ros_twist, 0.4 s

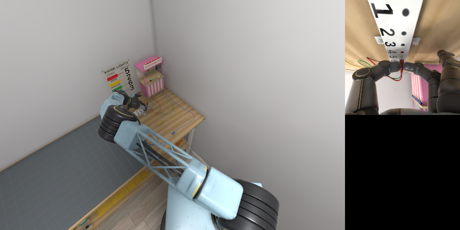R 797 493 44, 47 -42 -78, 69 72 3, 4, tips 0 -16 158, 30 94 177, 0 11 161, -30 94 177. Camera 14 209 967, 60 4 -80, 7 -100 0

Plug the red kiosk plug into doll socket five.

twist: {linear: {x: -0.005, y: 0.003, z: 0.000}, angular: {x: 0.12, y: 0.11, z: 0.00}}
gripper: {position: 0.000}
thumb: {thumb_x: 0.000, thumb_y: -0.001, thumb_z: 0.000}
index: {index_x: 0.000, index_y: 0.000, index_z: 0.000}
middle: {middle_x: 0.000, middle_y: -0.001, middle_z: -0.001}
ring: {ring_x: 0.000, ring_y: 0.000, ring_z: 0.000}
